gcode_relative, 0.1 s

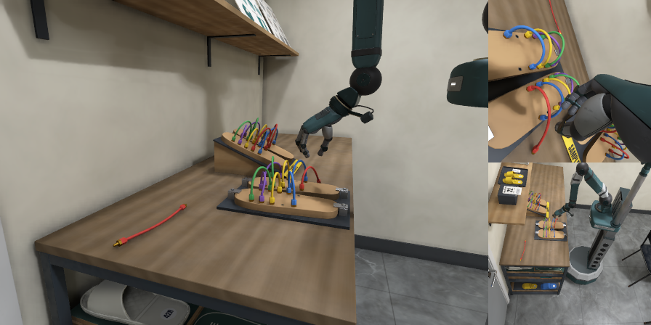R 455 -8 130, 13 -34 -93, 89 45 -4, 24, tips 15 28 124, 24 66 125, 6 66 125. Base. Camera 219 822 307, 48 -84 -25, -87 -50 1

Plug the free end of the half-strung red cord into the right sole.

G91 G1 X-0.6 Y-13.9 Z-7.3 A0.5 B2.5 C-2.9 S23.7
